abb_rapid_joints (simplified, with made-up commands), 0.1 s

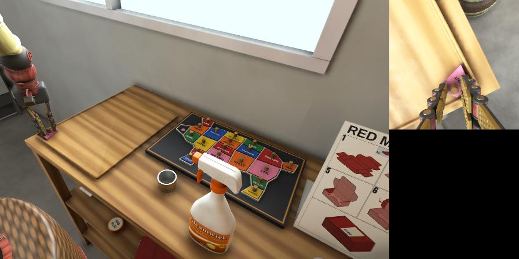R joints -64 29 36 81 0 33 -13, 291 541 893, 0 0 -100, -98 22 0, 23. Torso joints 310. Base. Camera 216 -310 1450, 57 54 -63, 72 -69 6
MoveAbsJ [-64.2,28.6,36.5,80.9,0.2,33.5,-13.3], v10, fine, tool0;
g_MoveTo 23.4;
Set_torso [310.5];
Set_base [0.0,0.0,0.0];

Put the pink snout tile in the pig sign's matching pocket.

MoveAbsJ [-64.3,28.5,36.6,81.1,0.1,33.1,-13.3], v20, fine, tool0;
g_MoveTo 0.3;
Set_base [0.0,-0.1,0.0];
